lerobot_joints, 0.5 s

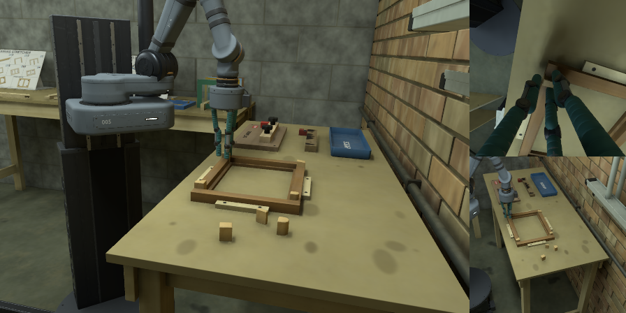R joints -86 54 20 138 -6 27 9, 283 291 900, -1 0 -100, -28 96 0, 23. Torso joints 760. Base. Camera 1198 -239 1208, -81 50 -29, 52 86 4
{"j1.pos": -85.9, "j2.pos": 53.6, "j3.pos": 19.5, "j4.pos": 137.7, "j5.pos": -6.4, "j6.pos": 26.7, "j7.pos": 9.2, "grip.pos": 18, "t1.pos": 760.1, "forward.pos": 0.0, "left.pos": 0.0, "turn_left.pos": 0.0}

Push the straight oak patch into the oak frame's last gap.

{"j1.pos": -83.8, "j2.pos": 51.0, "j3.pos": 9.4, "j4.pos": 135.5, "j5.pos": -10.3, "j6.pos": 41.0, "j7.pos": 6.0, "grip.pos": 26, "t1.pos": 760.2, "forward.pos": 0.0, "left.pos": 0.0, "turn_left.pos": 0.0}
